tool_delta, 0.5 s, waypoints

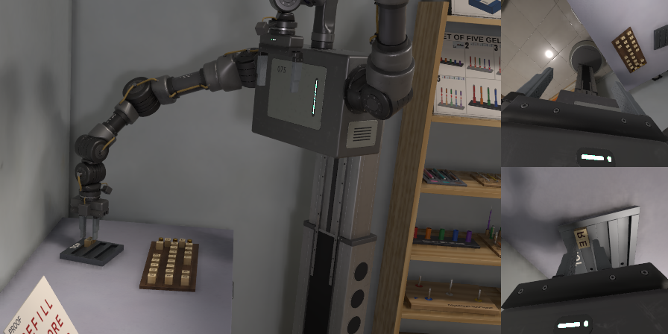R -457 761 1994, 0 100 0, 97 0 -24, 31. L 81 184 1609, 0 100 0, -64 0 77, 110. Camera 1562, 2 24 97, 100 -8 0

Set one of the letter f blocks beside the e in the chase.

R530577472501500491500 L500500500500500500500
